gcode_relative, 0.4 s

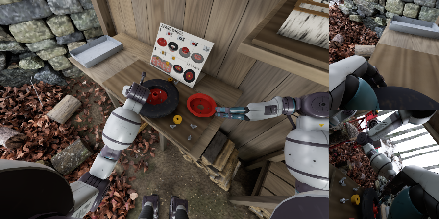R 450 -259 1050, 52 51 -69, -43 85 30, 119, tips 21 -14 152, 30 130 154, 6 130 155. L 642 221 903, 56 -22 -80, -17 -97 15, 65, tips 22 -15 154, 30 -100 155, 6 -102 154. Base. Head 5 56. Camera 111 6 1528, 55 5 -83, 9 -100 0

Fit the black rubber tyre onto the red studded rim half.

T2 G91 G1 X0.3 Y0.3 Z-1.4 A1.0 B-0.2 C0.2 S68.1
T2 M100 (thumb) -9.7 43.7 11.1
T2 M100 (index) 1.0 -26.8 4.6
T2 M100 (middle) 0.1 -14.4 2.5
